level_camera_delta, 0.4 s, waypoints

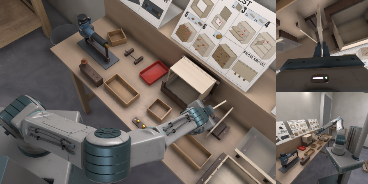R 314 856 419, 51 71 48, -51 -20 83, 5. Base. Camera 1030, 3 86 51, 100 -4 0

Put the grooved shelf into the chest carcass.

R399497499564543496495 B500500500
